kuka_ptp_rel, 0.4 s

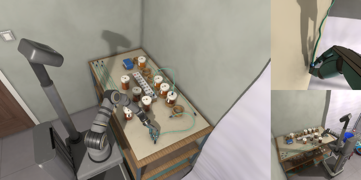R joints -50 62 -31 101 -41 52 82, 440 -24 24, -39 -66 -64, 83 -56 8, 0, tips 13 37 104, 12 61 105, 5 36 62. Torso joints 566. Base. Camera 58 -501 1187, 30 61 -73, 90 -43 0

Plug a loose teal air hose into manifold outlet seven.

GRIP(0.5)
SET_thumb({thumb_x -0.2, thumb_y 1.3, thumb_z -0.7})
SET_index({index_x 0.3, index_y -2.5, index_z -0.6})
SET_middle({middle_x 0.1, middle_y 0.1, middle_z -2.2})
